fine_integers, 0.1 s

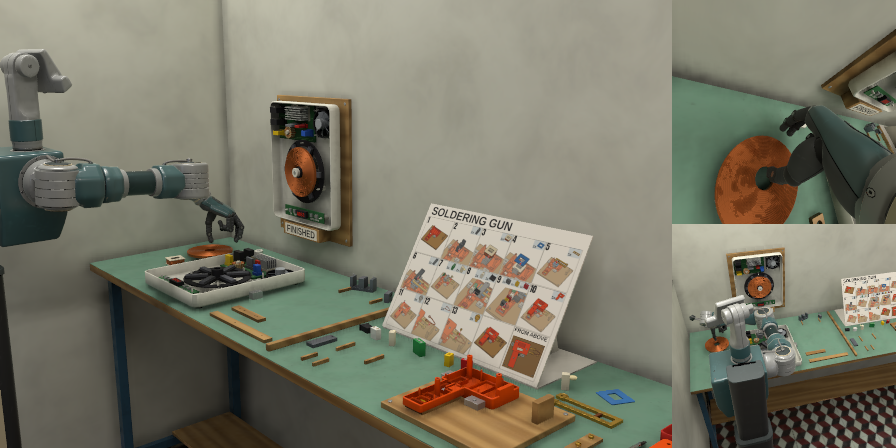R 638 89 50, 0 0 -100, 86 -51 0, 61, tips 15 9 125, 23 85 126, 6 85 125, -9 40 66, -21 39 60. Base. Camera -514 -1896 605, 61 76 -22, 78 -63 -1
63761,8940,5048,27245,15606,7,6088,1540,894,12456,2338,8494,12557,622,8469,12531,-946,4005,6560,-2135,3910,5990,0,0,0

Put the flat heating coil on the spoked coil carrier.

63719,8850,4390,27212,15652,60,6258,1549,779,12452,2335,8558,12558,621,8524,12544,-941,4000,6579,-2113,3917,6033,2,-6,1
